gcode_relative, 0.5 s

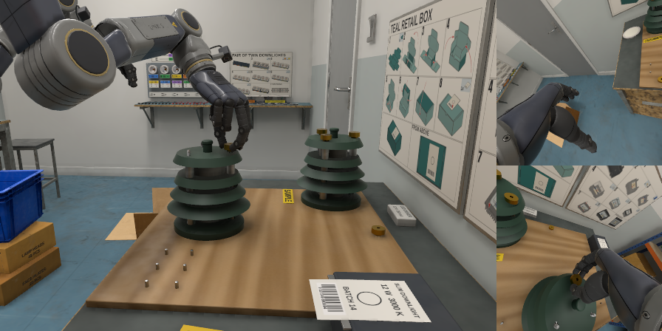R 476 -236 188, 0 0 -100, 21 -98 0, 18, tips 15 30 124, 24 63 126, 6 63 126, -10 43 56, -22 42 51. L 436 273 289, 0 0 -100, -100 0 0, 96, tips 15 12 123, 21 -106 124, 4 -106 125, -13 -107 122, -28 -104 102. Base. Camera 67 -813 321, 60 76 -25, 79 -62 0

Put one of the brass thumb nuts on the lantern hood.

T1 G91 G1 X0.0 Y0.0 Z0.0 A0.0 B0.0 C0.0 S28.9
T1 M100 (thumb) -1.2 -14.0 2.6
T1 M100 (index) 1.3 11.1 1.9
T1 M100 (middle) 0.4 10.4 2.1
